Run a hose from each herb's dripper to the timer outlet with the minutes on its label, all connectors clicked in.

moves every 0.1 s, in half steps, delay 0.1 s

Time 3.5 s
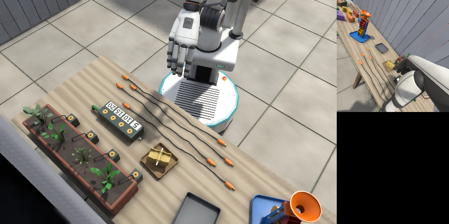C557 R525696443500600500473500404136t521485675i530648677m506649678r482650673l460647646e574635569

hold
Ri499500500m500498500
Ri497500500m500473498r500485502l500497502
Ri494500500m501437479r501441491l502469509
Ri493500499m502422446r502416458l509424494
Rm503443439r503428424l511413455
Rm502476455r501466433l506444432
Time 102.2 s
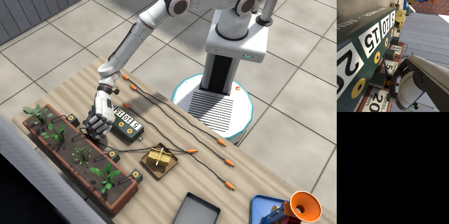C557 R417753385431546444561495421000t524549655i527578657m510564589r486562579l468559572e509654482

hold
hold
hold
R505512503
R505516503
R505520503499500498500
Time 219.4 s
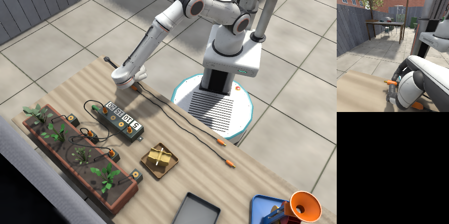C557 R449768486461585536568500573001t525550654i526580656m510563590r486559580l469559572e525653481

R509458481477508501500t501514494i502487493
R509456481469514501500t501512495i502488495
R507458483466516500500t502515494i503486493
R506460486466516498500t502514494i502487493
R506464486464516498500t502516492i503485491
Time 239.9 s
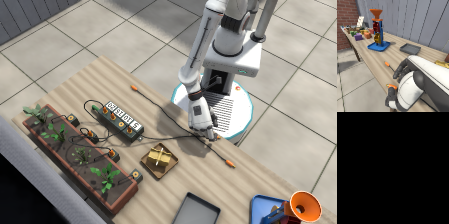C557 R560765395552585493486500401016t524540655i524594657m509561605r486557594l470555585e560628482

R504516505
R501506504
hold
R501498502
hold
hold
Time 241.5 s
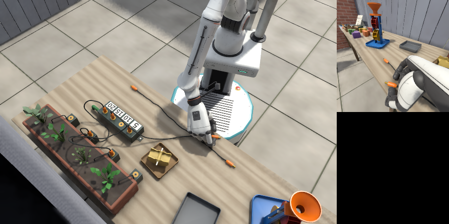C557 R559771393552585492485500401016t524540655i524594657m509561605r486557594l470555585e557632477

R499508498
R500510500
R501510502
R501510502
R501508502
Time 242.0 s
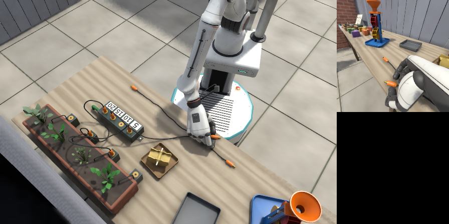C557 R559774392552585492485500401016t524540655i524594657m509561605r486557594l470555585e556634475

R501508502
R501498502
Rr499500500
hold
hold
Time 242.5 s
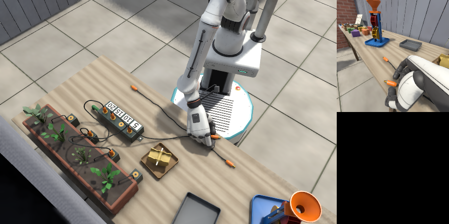C557 R559774392552585492485500401016t524540655i524594656m509561605r485557594l470555585e556634475

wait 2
R501500502500498500500t500505500i500495500
hold
Ri500495500
Rt500502500i501495500
R501502502i501495500
Rt500502500i501495500
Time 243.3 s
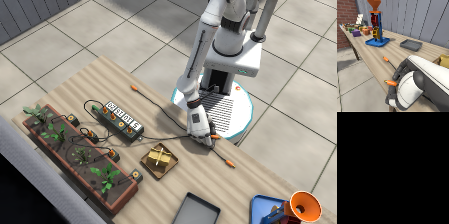C557 R559774392552585493486500401009t524544655i525589657m509561605r485557594l470555585e555634475

Rt500503500i500495500
R500502500t500503500i500495500
Rt499504500i500495500
Rt499504500i500495500
Rt499502499i500497499
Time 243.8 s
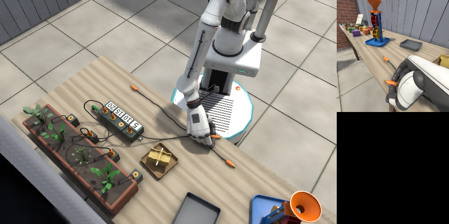C557 R559774392552585493486500401003t525547654i526582657m509561605r485557594l470555585e555634475

Rt500509496i501491495m500501497r500501497l500501497
R501496502t501515493i503486492m500500495r500500496l501500496
R501490502t501516493i503484492r500500496l501501496
R501482502t502514494i503486493m500500495r500500496l501501496
R501476502t501509497i502491496m500500496r500500496l501501496
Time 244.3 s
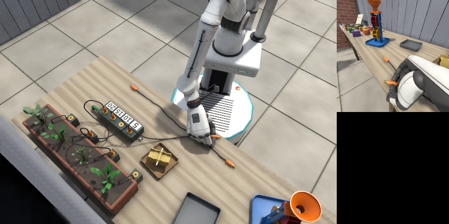C557 R559774392552585493486500401000t524549654i526579656m509561601r486557590l470556581e556633475

R501474502t501506498i501494497m500500496r500501496
R501476502m500500496r500501496l500501497
R501482502t501507497m500500496r500501496l500501497
R501490502m500500496r500501496l500501497
Rm500500496r500501496l500501497
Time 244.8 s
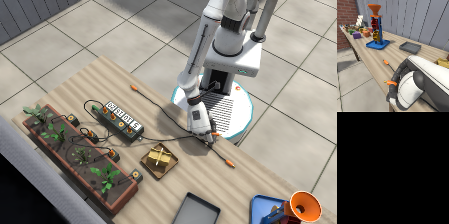C557 R559768392552585493486500401000t524549654i526580657m509562594r486558584l469558576e558630479

hold
Rm500502498r500502498l500501498
hold
R500494500t501508497i502492496m500502499r499502499
R498476499498500501500t501511495i502489494r499502499
R495452497499500502500t501512495i502488494
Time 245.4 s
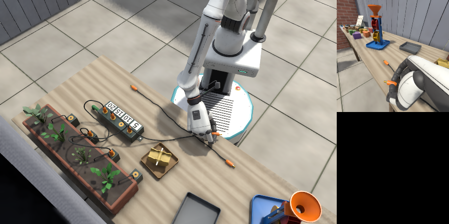C557 R559768392552585493486500401001t524549654i526580657m509564590r486560580l469559572e558630479

R492426494497496509500t501513495i502487494
R491402490495494516500t502514494i503486493
R488394489495492518500t502517493i503484491
R488394489494490521500t503519491i504482489
R486398488494490523500t503522489i504479487
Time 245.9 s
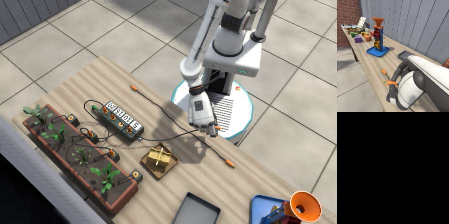C557 R556744389542590491491494401001t524550654i526579657m509564589r485561579l469559572e570620495

R483398484493490525500t503524487i505477485
R475402479491488526500t504526486i506475484
R467408475492488528500
R456416472492488528500
R450418465490486530500t503523488i505479487m500500499r500501499
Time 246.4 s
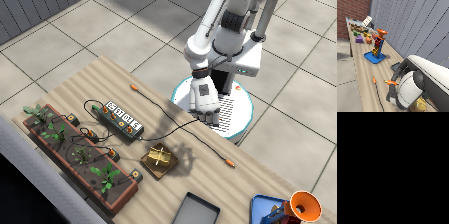C557 R547718383519597487504486401000t524550654i526578656m509564589r485561579l469559572e576616504

R445428463490486530500t503519491i504483490m500501498r500501498l500501499
R442432461489486533500r500501499
R441436464489488533500t503522489i505480488l501500500
R441436464489488533500t503524487i505478485m500499501
R443440463489488533500t504527486i506476484
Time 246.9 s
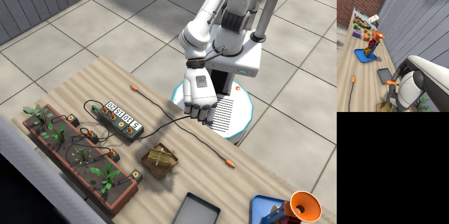C557 R532701373495598480520481404001t524550654i526579657m509565588r486562578l468560571e575617503

R440446462489486531500
R433460460487486533500
R426480458487488533500
R423502454487488533500
R422524457489488531500
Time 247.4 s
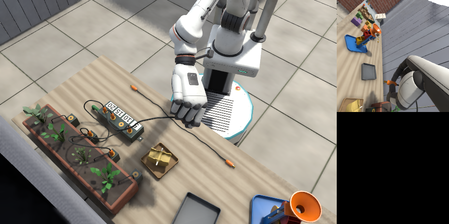C557 R511689359467588466540480410000t524550655i526579657m509564589r486562579l469560572e568621494

R423540459489488531500
R424548458487488531500
R425552460489488531500
R426556462489488531500
R431564465490490528500
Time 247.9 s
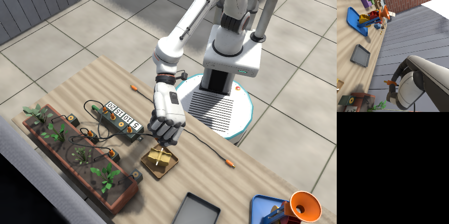C557 R489700346449573454555486418000t524550655i526579657m509564589r486562579l469560572e557629481

R439576471491490526500
R449586478491490524500
R462596486490492522500
R474600497491494517500
R484606503494494514500
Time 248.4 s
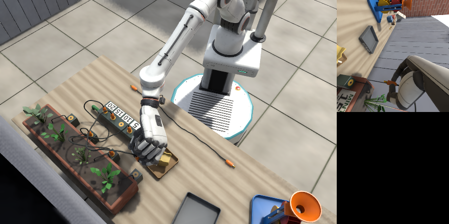C557 R474722339440557444565493424000t524550655i526579657m509564589r486562579l469560572e546641471

R489604504
R491600505t503523488i505479487
R493572504498500501500t502518491i504482490m500501498r499501498l500501499
R497538503t501514493i503486492
R499518502t502515493m500501499r500500499
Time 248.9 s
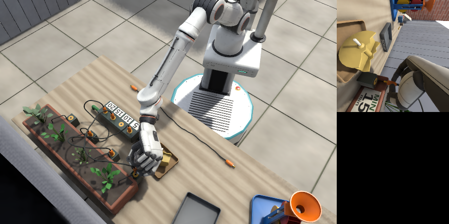C557 R471745339439553441567494426000t524550655i526579657m509564588r486562578l469560571e541650466

R501512502t501512494i502488493l501499501
R501506502m500500501r500500501
Rm500499501r500500501
hold
hold
hold
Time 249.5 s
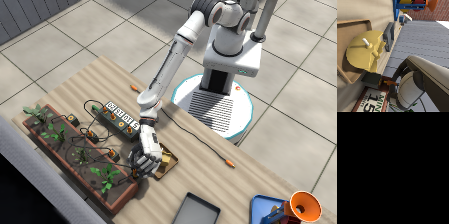C557 R470748339438552441567494426001t524549654i526579657m509564588r486562579l469560572e539652465

R499506504
R498514507
R497512505
R499504502
hold
hold
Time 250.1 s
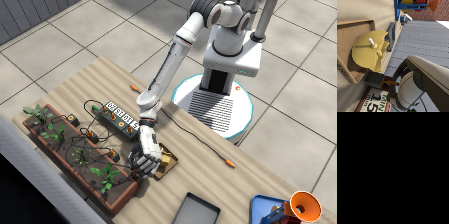C557 R470751340438552441567494426001t524549654i526579657m509564588r486562579l469560572e539654465

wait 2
R502500501
R502502501
R501504502
R501502502
R501500502
R502500501
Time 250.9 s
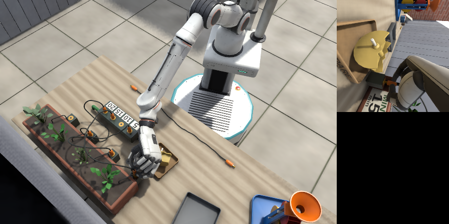C557 R470752340439552441566494426001t524549654i526579657m509564588r486562579l469560572e538654464

R501502502
R501504502
R501506502
R501510502t502515493i503486492m500500501
R501512502t503518491i504483490
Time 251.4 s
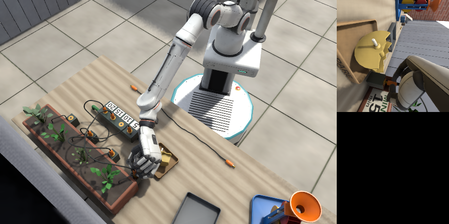C557 R470753340438552441567494426001t523549654i526579657m509564588r486562579l469560572e538655464

R501498502t503522489i504480487
Rt504523489i505479487
Rt504523488
hold
hold
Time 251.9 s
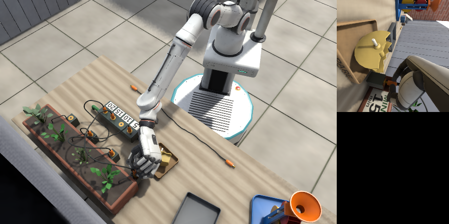C557 R470753340439552441567494426000t523550654i526579656m509564589r486562579l469560572e538655464

hold
R501504504499500502500t504524487i505478486
R502510506497500503500t504526485i505476484
R504518505496500501500
R502526506t505526486
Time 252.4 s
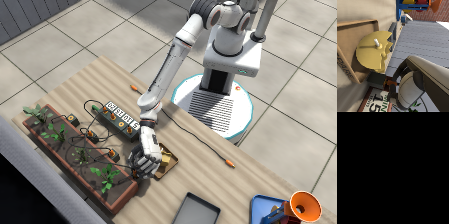C557 R470753340438550440567494426000t523550654i526579656m509564589r486562579l469560572e538655464

R502532506
R502536506
R502544506
R502548506
R502540506
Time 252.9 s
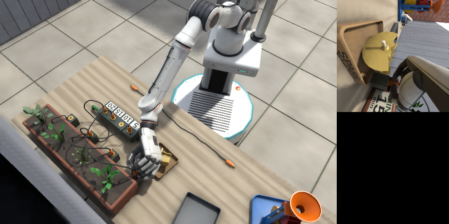C557 R470757340438550439567493426000t519551653i526579657m509564589r486562579l469560572e537657463

hold
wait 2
R501516504
R501506502
R501498502
R501490502
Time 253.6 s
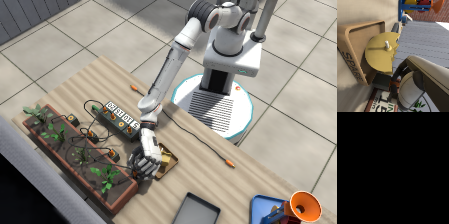C557 R470757340438551440567493426000t520551653i527579657m509564589r486562579l469560572e537657463

R500488500
Rt507524488i504477485
Rt506524487i504476484
Rt506526486
R501490502i505475483
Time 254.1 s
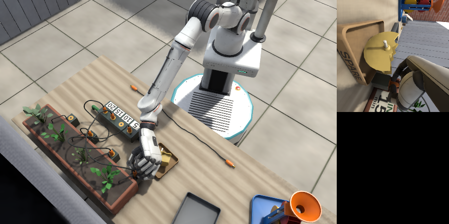C557 R470757340438551440567494426000t521550654i527579657m509564589r486562579l469560572e537657463

hold
Rt504520490i503481488
R502494501t502507497i502493496
R502498501t500499500i501500500
R502500501i500501500
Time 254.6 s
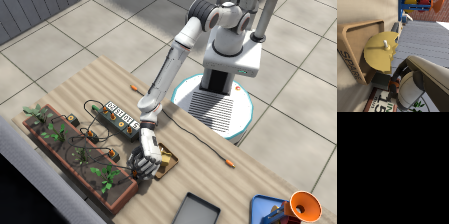C557 R470757340438550440567494426000t522550654i527579657m509564589r486562579l469560572e537657463

Rt500498500i500502500
R501502502t500498500i500503500
Rt500495500i499507500m500499503r500499502l500499502
Rt501488500i498514499m500499508l501496504
Rt502490500i498511499m500497511r500497508l500498506
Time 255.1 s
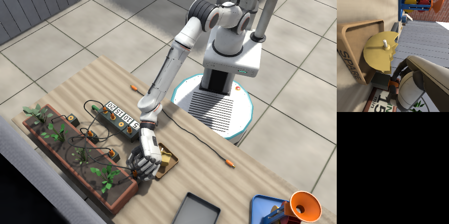C557 R469757340438550440567494426008t522545654i527585657m509563591r486561580l468559573e537657463

R503498503t502496500i498506499m500498510r500498505l501498508
R506492506t501502500m500500508r500498509l501499507
R511484509m500501505r500499507l501499505
R515474514r500499507l501499504
R520464519m500500502r500500503
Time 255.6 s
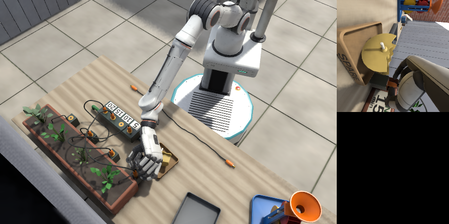C557 R471755341438550440567494426017t524540654i524594656m509562604r486558591l469556583e538655464

R524450522r500500502
R530440529
R535432533
R535422533
R537416531
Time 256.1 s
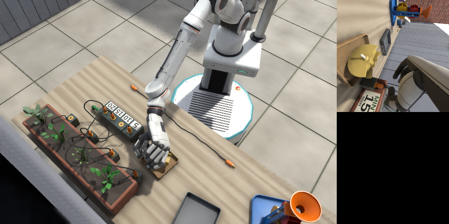C557 R479737349438550440567494426016t524540654i524594656m509562605r486557594l470555585e547639474

R541438525
R552462520501502498500
R571480514502508487500
R579488511502514479500
R552496507502510485500
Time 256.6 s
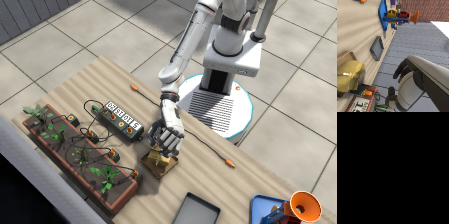C557 R495727355439556444562489422016t524540654i524594656m509562605r486557594l470555585e559628482

R518498505500504494500
R501500502i500499500
hold
R505498503499500498500
R528496504500508487500
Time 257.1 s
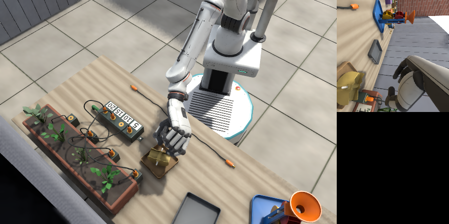C557 R498728355440558445560487421016t524540654i524593656m509562605r486557594l470555585e560627483

R554498506501514475500
R567498507501518470500
R559498507501520470500
R554500506501520470500
R552500505501518468500
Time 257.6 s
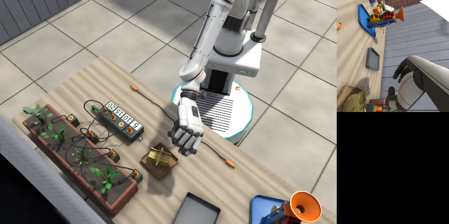C557 R514729357449573455540474412016t524540654i524593656m509562605r486557594l470555585e568623486

R552498505501518468500
R548498506501518470500
R548500506501518470500
R546498507499518469500
R544500507499518469500
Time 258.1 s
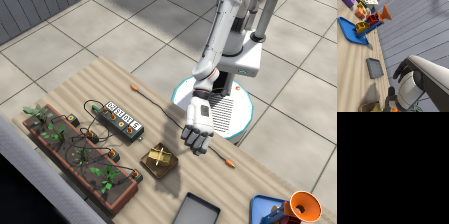C557 R528730359466586463515467407016t524540654i524593656m509562605r486557594l470555585e573621489

R544500507501518470500
R545500505501518470500
R544500505501518468500
R544504507501518468500
R542506508501518470500
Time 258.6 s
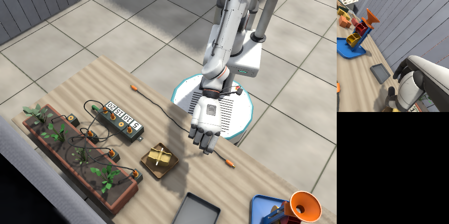C557 R541731361486594469488467406016t524540654i524593656m509562605r486557594l470555585e576620492

R542510506501518470500
R542514506501518470500
R542520506501518470500
R541526504501520468500
R539532505501520468500
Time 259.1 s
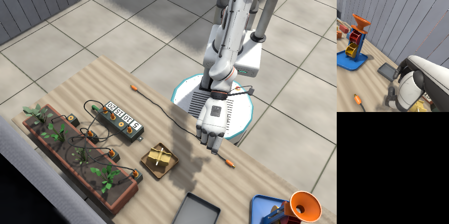C557 R552735362506595471465475410016t524540654i524593656m509562605r486557594l470555585e578620491

R537536505499518471500
R537544503501518468500
R534552502501518468500
R534560502501518468500
R534566502499518471500
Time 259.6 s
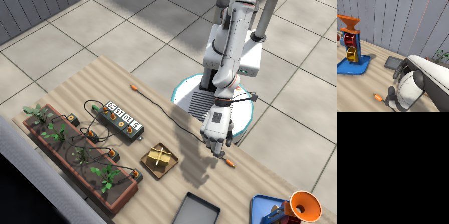C557 R563747362528591469444489418016t524540654i524593656m509562605r486557594l470555585e577622485

R540576502501514475500
R545578503501510483500
R534558502500506492500
R521536502
R511516501
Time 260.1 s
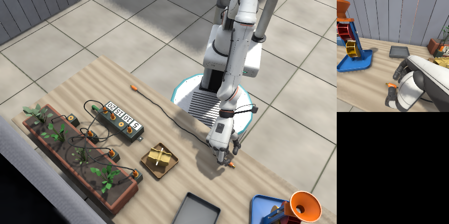C557 R574766362540585466435500424016t524540654i524593656m509562605r486557594l470555585e578630472

R507510502
hold
hold
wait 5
R496498501
R494502500
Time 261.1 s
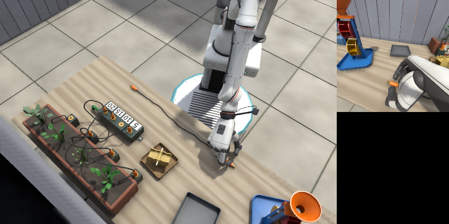C557 R575767362540585466435500424016t524540654i524593656m509562605r486557594l470555585e578631470

R494506500500502500500
R494508500
R493506498500502500500
R493506498
R494508500500502500500
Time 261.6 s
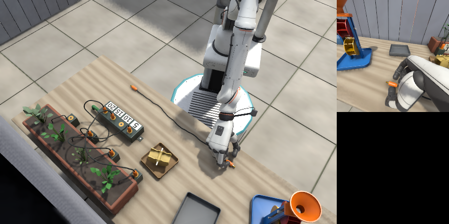C557 R573769361539585465434500425016t524540654i524593656m509562605r486557594l470555585e577632468

R494506500498502501500
R493506498498502501500
R493506498500502500500
R498508499500502500500
R501508502
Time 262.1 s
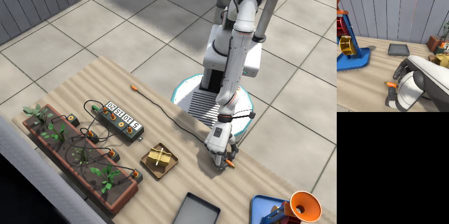C557 R572772360539585465433500426016t524540654i524593656m509562605r486557594l470555585e576634466

R501510504
R499510502
R498510501
R498510501
R501510502
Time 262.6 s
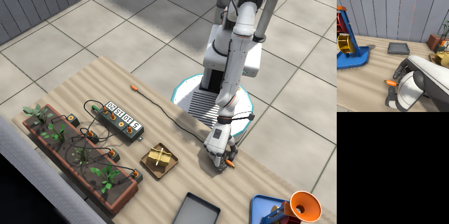C557 R572775360538585464432500426016t524540654i524593656m509562605r486557594l470555585e576635465

R501498502t500500501
hold
R501498502
hold
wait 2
Rt500504500i501495500
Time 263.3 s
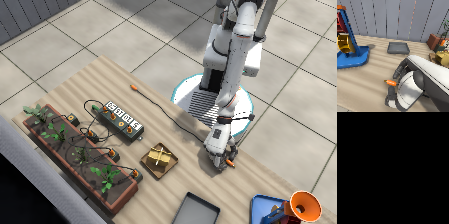C557 R572775360538585464432500426016t524540654i524593656m509562605r486557594l470555585e576635465

R501500502
Rt500504500
Rt499503500i500495500
R499502502
Rt499502500i500495500
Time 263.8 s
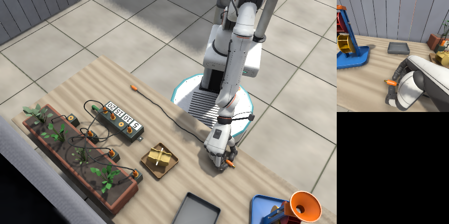C557 R572775360538585464432500426008t525545654i525587656m509562605r486557594l470555585e576635465

Rt499503500i500495500
hold
Rt499504500i501495500
Ri501495500
Rt499499500i500499500
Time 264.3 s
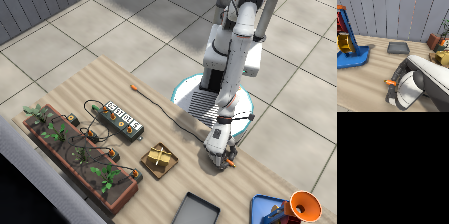C557 R572775360538585464432500426002t525547655i526581657m509562605r486557594l470555585e576635465

Rt500505498i501495497m500500498r500500498l501501498
R501498502t501511495i502490494m500499495r500500496l501501496
R501490502t501516493i503486492r500500496
R501482502t501513494i502489493m500500495r500500496l501501496
R499476502t501510497i501491496m500500495r500500496l501501496
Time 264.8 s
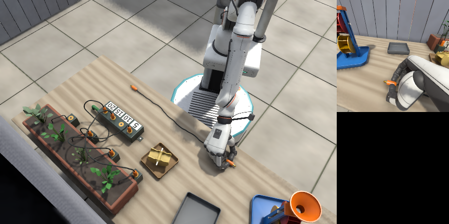C557 R572773360538585464432500426000t525549653i527579656m509561600r486557590l470556580e576634466

R499474502t500507498i500494497r500500496
R498474501m500500496r500501496l500501497
R500482500t501507497i501493497m500500496r499501496l500501497
R501488502m500500496r499501496l500501497
Rm500500496r499501496l500501497
